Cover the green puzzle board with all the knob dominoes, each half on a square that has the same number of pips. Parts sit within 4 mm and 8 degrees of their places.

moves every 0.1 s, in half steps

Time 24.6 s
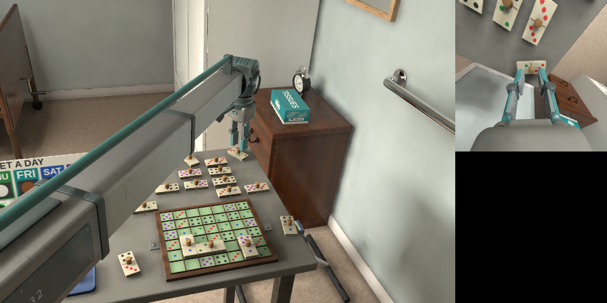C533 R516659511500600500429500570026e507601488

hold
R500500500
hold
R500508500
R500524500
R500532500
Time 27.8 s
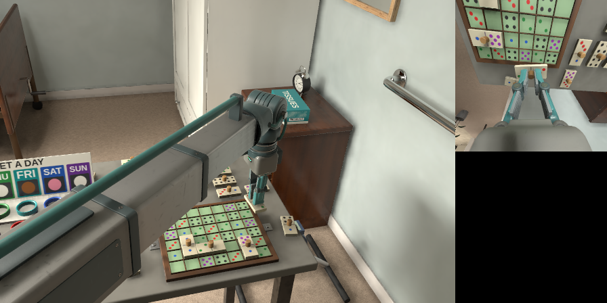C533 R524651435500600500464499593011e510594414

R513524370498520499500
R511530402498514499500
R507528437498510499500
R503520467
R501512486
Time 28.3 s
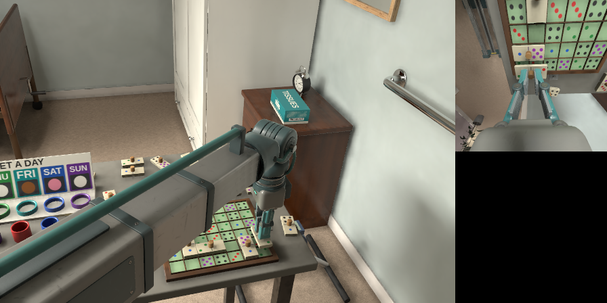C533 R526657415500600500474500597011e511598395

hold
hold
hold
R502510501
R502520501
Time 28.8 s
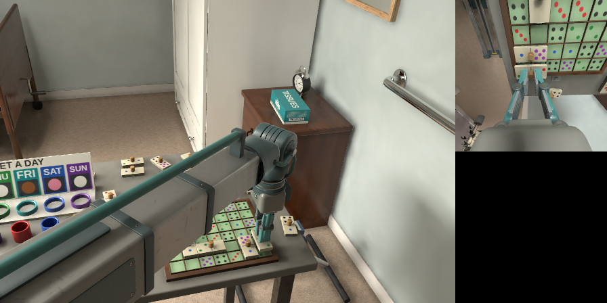C533 R526658414500600500474500597011e511599395

R502524501
R500520500
R500514500
R500508500500500500515
R500504500
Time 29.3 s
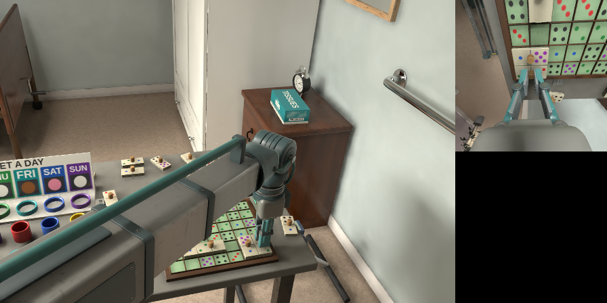C533 R526662415500600500474500597011e511602395

hold
hold
hold
hold
R500478500
R502460501
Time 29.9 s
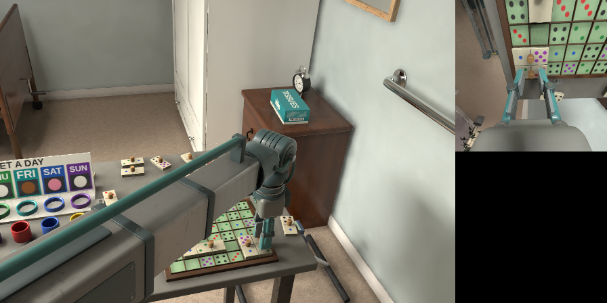C533 R526661415500600500474500597026e511602395

R510452510500504500500
R523462523500508500500
R547480547500516500500
R568498569500520500500
R579514581500524500500
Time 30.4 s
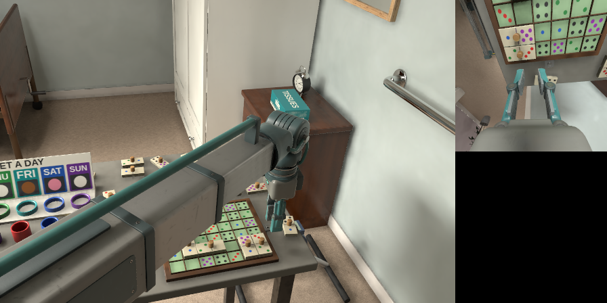C533 R534654423500600500484500599026e517596401

R578526579500524500500
R558528559500518500500
R537524537500512500500
R518514516
hold
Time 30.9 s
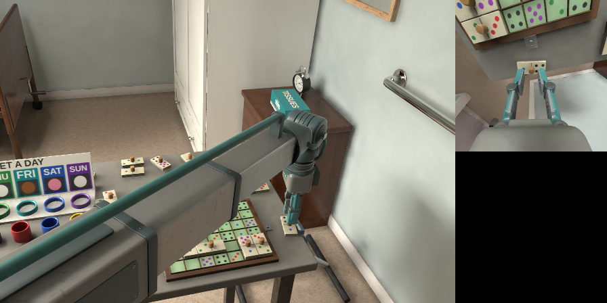C533 R544659433500600499494501600026e529600413

R502502501
hold
hold
R499516502
R500530500
R500532500
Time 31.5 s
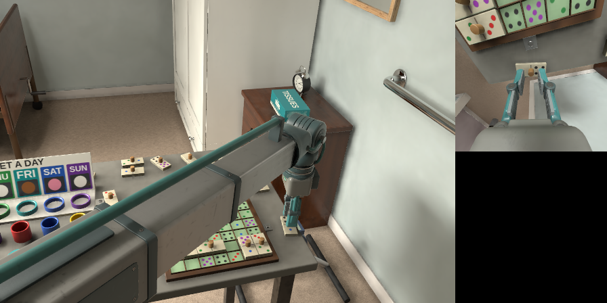C533 R544662433500600499494501600026e529602414

R500520500502500501481
hold
hold
R500502500
hold
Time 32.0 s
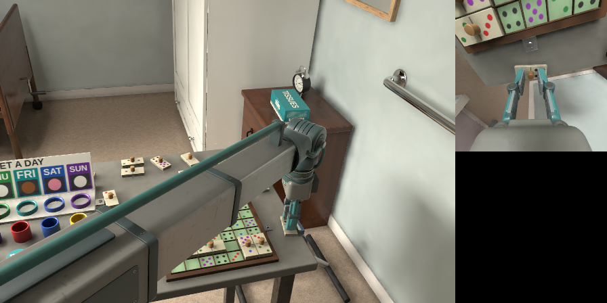C533 R544664433500600500494500600020e529605413

hold
hold
hold
R500494500
R500468500
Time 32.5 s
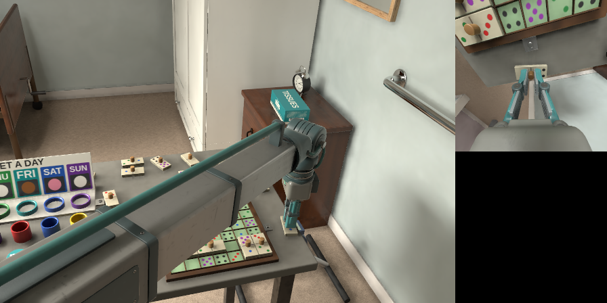C533 R544664433499600500494500600011e529605413

R497438500498504499500
R488428496498518499500
R476436491500536500500
R460460486500562500500
R444478484500586500500
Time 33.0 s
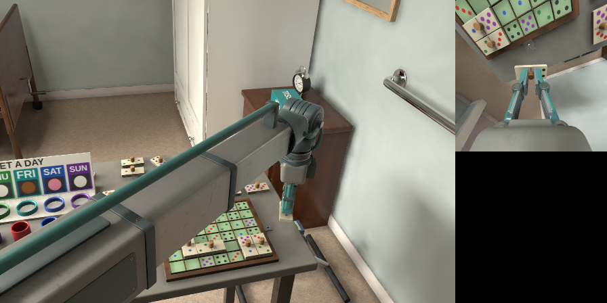C533 R540652432500600500519500598011e526594412

R431492478500606500500
R425500476500618500500
R422506476500620500500
R426510477500616500500
R436520480500598500500
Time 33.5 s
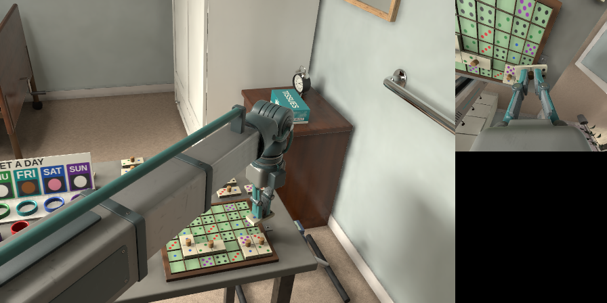C533 R525652427500600500581500558011e511594407

R451528484500576500500
R472530490500548500500
R485524496502526501500
R496516499
hold
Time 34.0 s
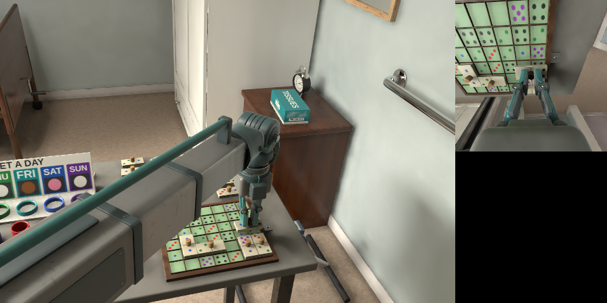C533 R519657425500600500597500525011e505598404

R500502500
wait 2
R500510500
R500518500
R500524500
R500520500
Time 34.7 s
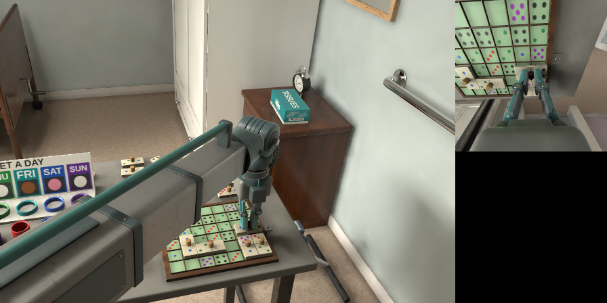C533 R519660425500600500597500525011e505601404

R500514500
R500508500500500500515
hold
hold
hold
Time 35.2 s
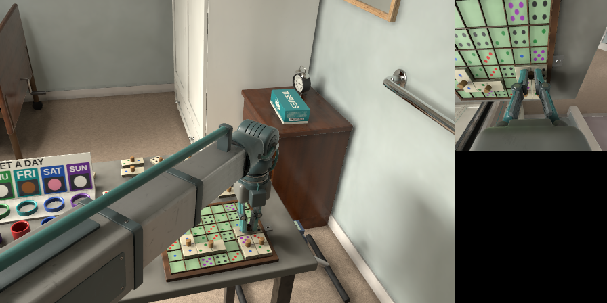C533 R519662425500600501597500525016e505602404

hold
hold
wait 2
R500480500
R500460500
R501452511
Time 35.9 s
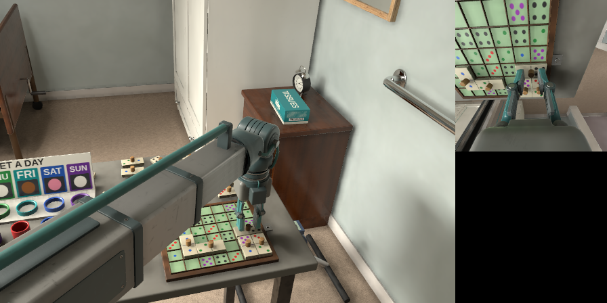C533 R519659425500600500597500525026e505600404

R506460528
R511476560
R518490590
R524498618500498500500
R527500636
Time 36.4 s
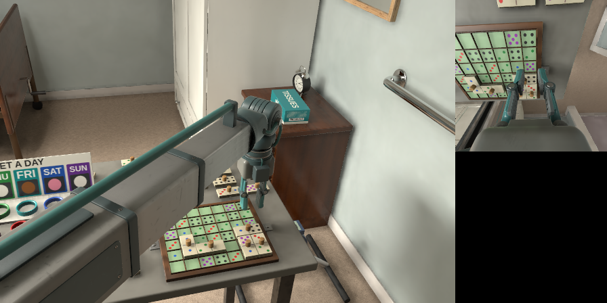C533 R521654439500600500597500525026e509595417

R528504642
R526508638
R522518614
R517526588
R509528553500498500500
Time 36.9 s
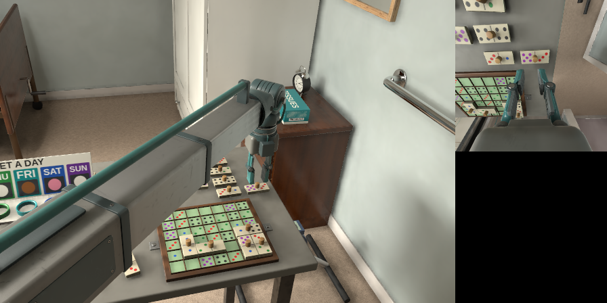C533 R527656465500600500597500526026e515598443

R505524529
R503516510
hold
hold
hold
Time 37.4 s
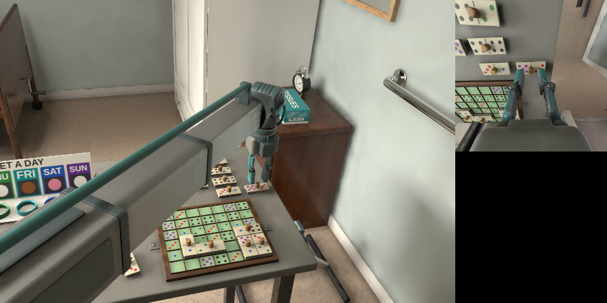C533 R528659469500600500596500527026e516601447

R500516500
R500530500
R500532500
R500520500500500500481
hold
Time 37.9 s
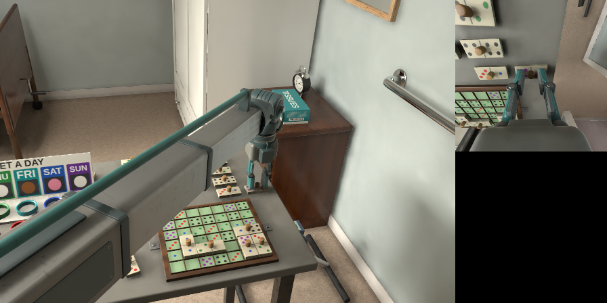C533 R527664469500600500596500527026e516605447

hold
hold
hold
hold
hold
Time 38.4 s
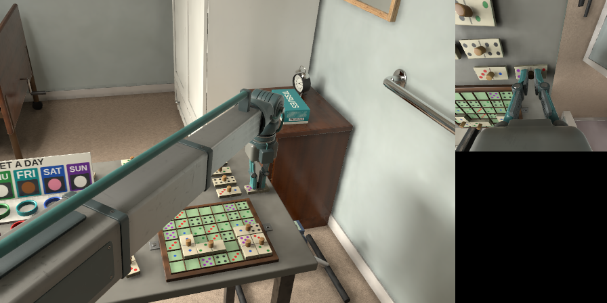C533 R527664469500600500596500527011e516605447

hold
R500496500
R500468500500502500500
R497438498500504500500
R487426487500512500500
R473436473500522500500
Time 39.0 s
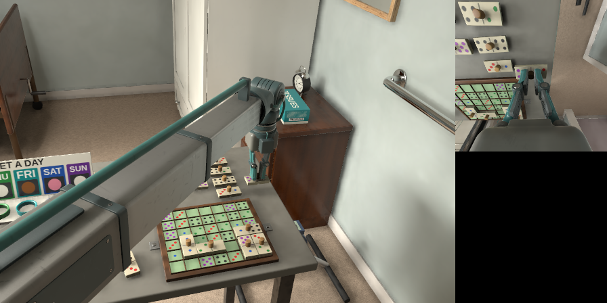C533 R526655468500600500597500523011e515598446

R452460452500542500500
R433480434500558500500
R415494417500572500500
R408498410500580500500
R404500406500584500500
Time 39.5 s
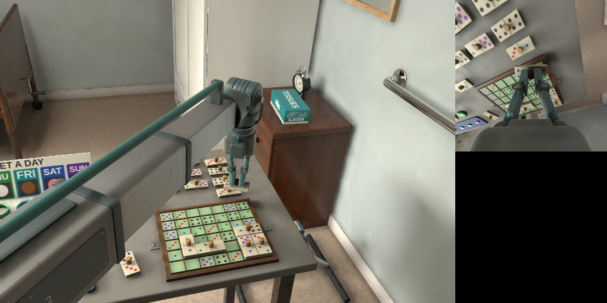C533 R511651453500600500597500476011e501593432

R403500403499584502500
R402500405499584502500
R402500405499586502500
R404500406500586500500
R406500406500584500500
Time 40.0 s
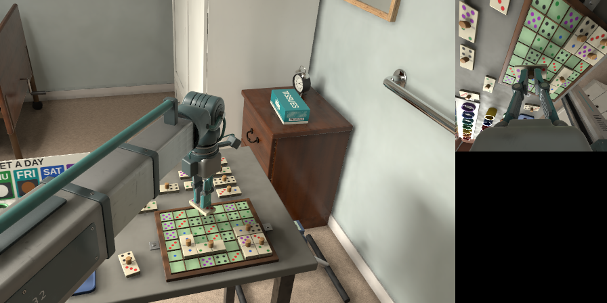C533 R490651432500600500564500423011e482593411

R411504412500578500500
R421510422499570502500
R441520443499554502500
R461528462499536502500
R479530481500520500500
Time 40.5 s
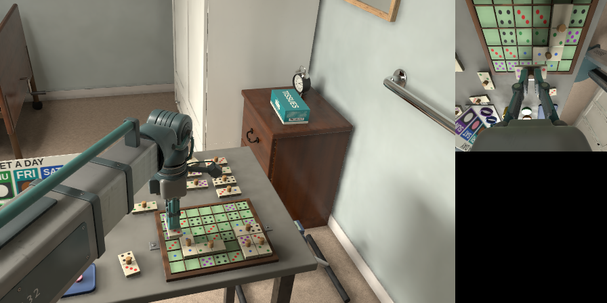C533 R476654419500600500529500404011e468595396

R491526493
R497516498
hold
hold
hold
R500508500
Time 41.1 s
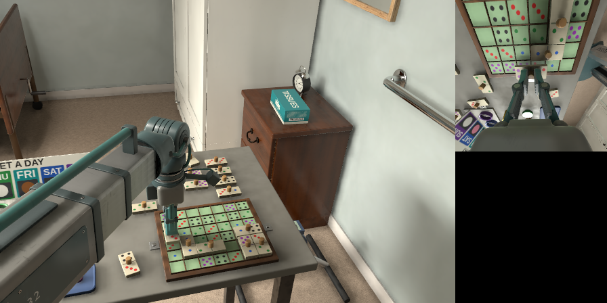C533 R475657418500600500525500403011e467598394

R500518500500498500500
R500524500
R500522500
R500514500
R500508500500500500515
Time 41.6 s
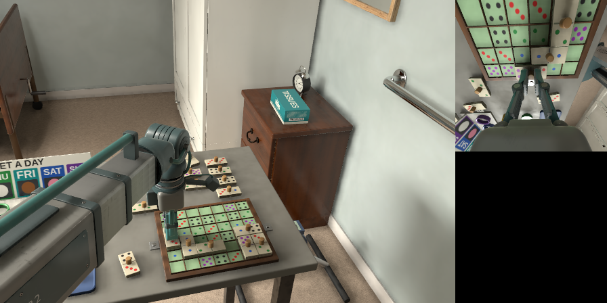C533 R475661418500600500526500403011e467602395

hold
hold
hold
hold
hold
R500470500500500503500
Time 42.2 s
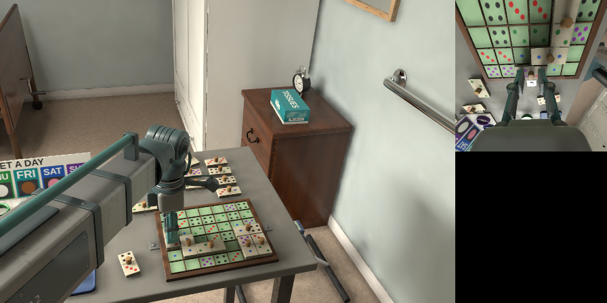C533 R475662418500600500526500403026e467602395

R499444502499500504500
R493434512499494507500
R483446528497488510500
R465468557494474513500
R449486584493462515500
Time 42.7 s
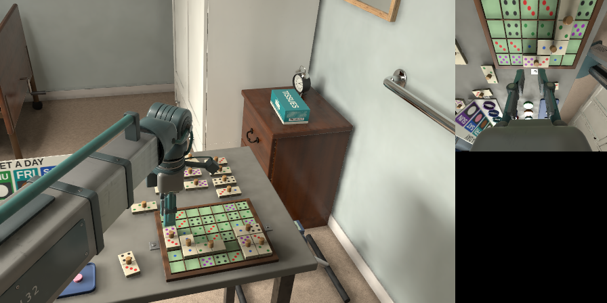C533 R473651422495600498532500405026e467593399

R432496612492448517500
R419500628491440518500
R410500636488434518500
R405500636486434517500
R399500634485434516500
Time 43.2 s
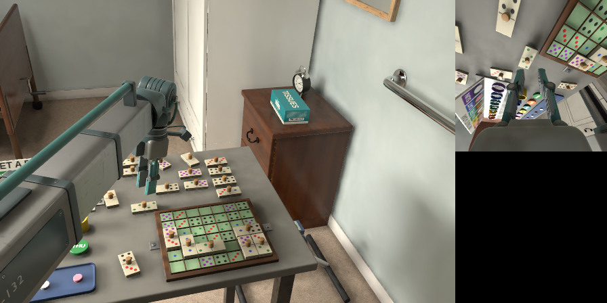C533 R456651448485598486569500428026e459594432

R394500628484434513500
R386500621485434509500
R379500614487434507500
R370504596491434505500
R364512576493436502500
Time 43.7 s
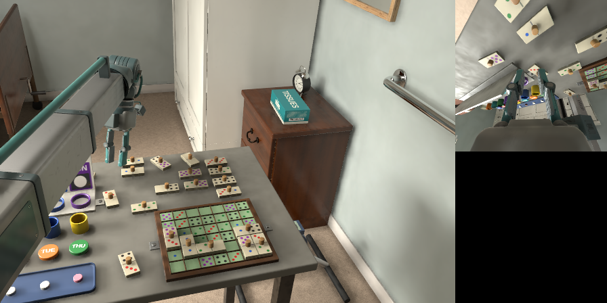C533 R431651474490595469595500469026e435596467

R368526541496442502500
R386538512499452502500
R421540494500466500500
R453534488500480500500
R478522493
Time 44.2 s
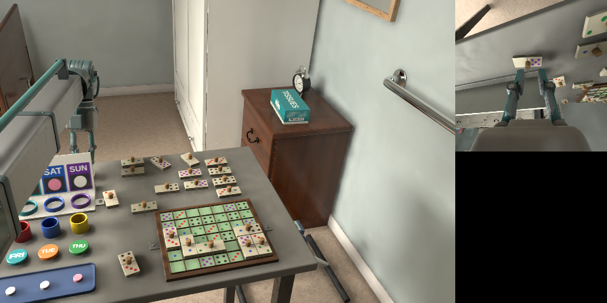C533 R410657478501594466600500502026e411602473

hold
hold
hold
R500516500502500501500
R501530498
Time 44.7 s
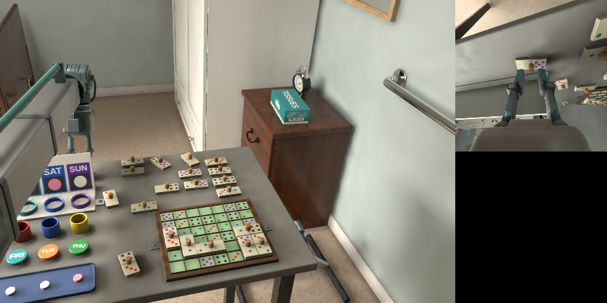C533 R408659478501594466600500503026e410604472

R501532498
R500522500500500500481
hold
hold
hold
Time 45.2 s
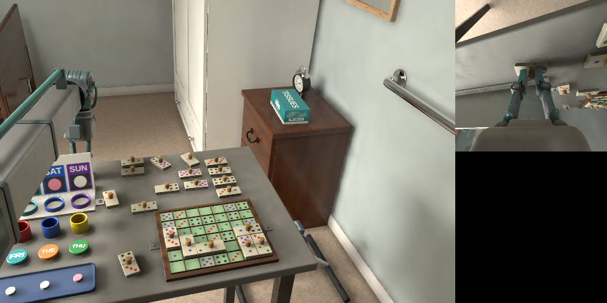C533 R408664478501594466600500503011e410608472

hold
hold
R500494500
R502466501
R506434502
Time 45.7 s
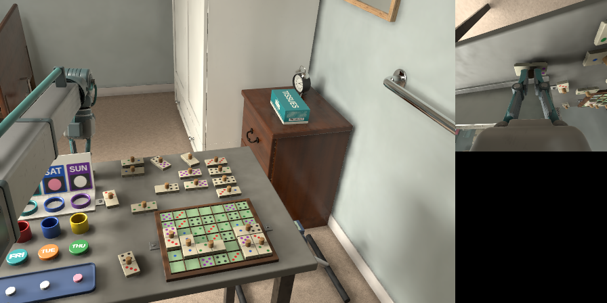C533 R408661478501594466600500503011e410606472

R521416509
R543416516500498500500
R578432521500496500500
R610450516500494500500
R637470491500492500500
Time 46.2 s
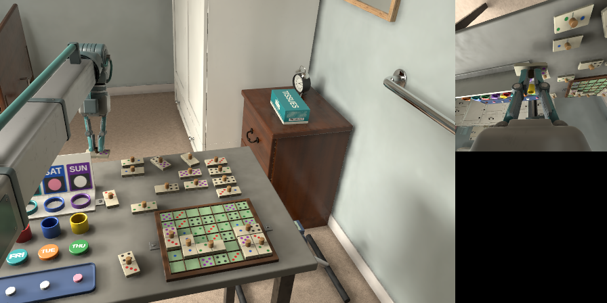C533 R423646481502594466600500506011e420592475

R647486463500492500500
R646496432500492500500
R636500409500492500500
R627500391500490500500
R617500381500490500500
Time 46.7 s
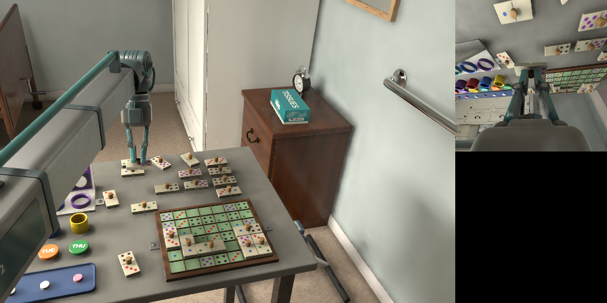C533 R452645464503594467599501512011e445591461

R608500374500490497500
R601500369500492497500
R594500365498492499500
R592500361500492500500
R587502357500492500500
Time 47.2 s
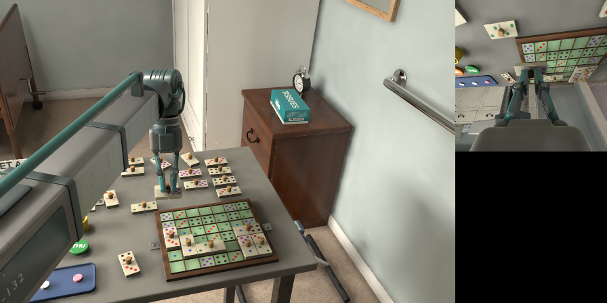C533 R472645438505594467598501517011e463591433

R583504357498490499500
R578510360498490499500
R572520368498492499500
R558538388498494499500
R544554412500496500500
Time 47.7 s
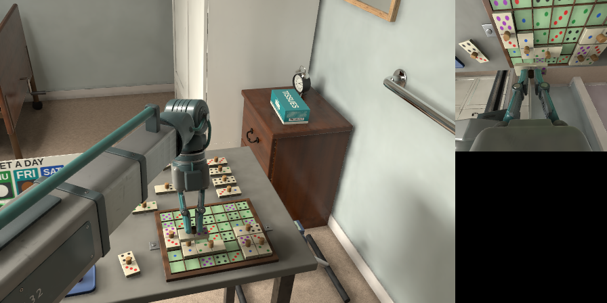C533 R489649407507594467597501524011e475593405

R527558447500496500500
R515550474
R505530491
R501514498
hold
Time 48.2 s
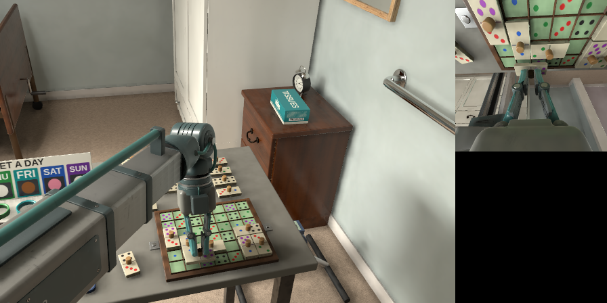C533 R492657402508594467597501525011e477601398

hold
hold
R500508500
R500516500
R500520500498500499500
R500518500
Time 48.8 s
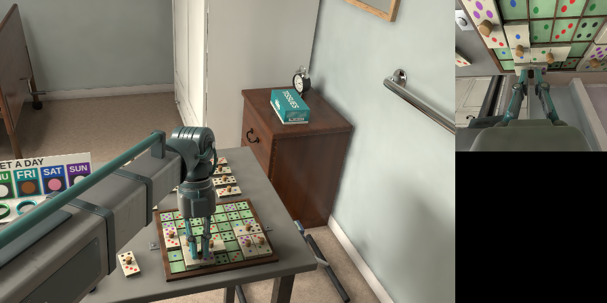C533 R492660402508594467597500525011e477603398

R500514500500500497500
R500508500500500497515
hold
R499502502500500500500
hold
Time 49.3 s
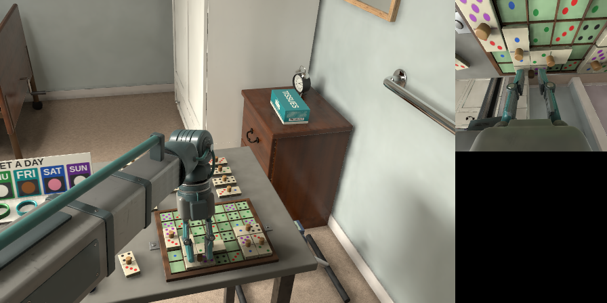C533 R492661402509594467597499525026e477605398

R500500500
hold
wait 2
R499480502502500501500
R496462505504500501500
R488454518506500502500
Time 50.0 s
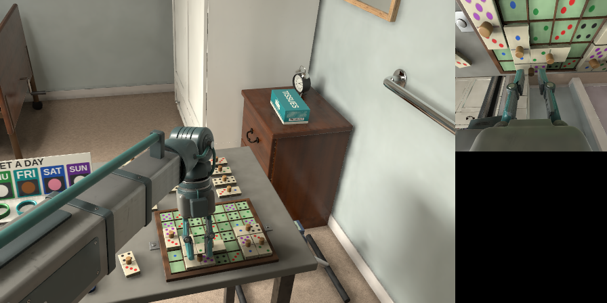C533 R492660402509594467597500525026e477602398

R477462538510500503500
R459478567513502503500
R443490595516502505500
R428496617519502505500
R419500628521500506500
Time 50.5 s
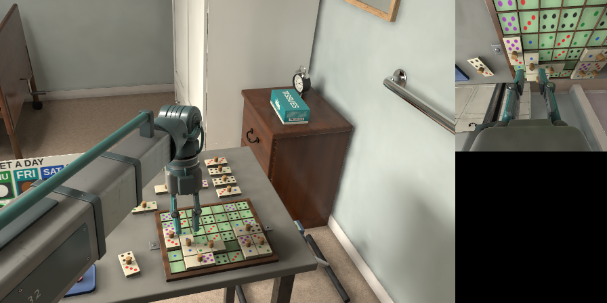C533 R482653417506597477597500524026e471596407

R416502632521500506500
R414502634521502506500
R415500637521502506500
R416500635521502506500
R416500635519502505500
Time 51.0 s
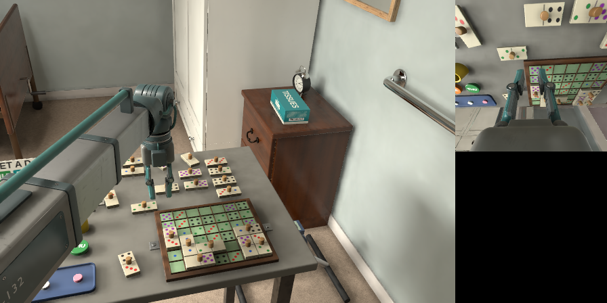C533 R464654446502600491597500523026e458596427

R416500635515502504500
R416504635512502504500
R418508629
R427518615506500502500
R440526595
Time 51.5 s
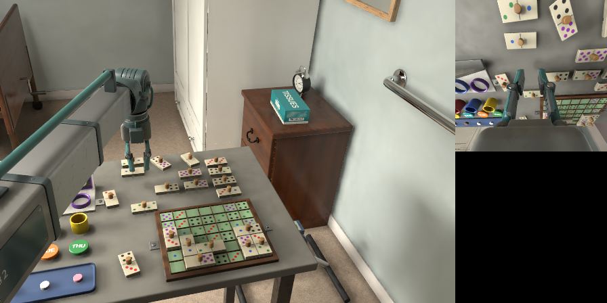C533 R447655474500600499597500522026e444597450

R458528566
R473524540
R488516518
hold
hold
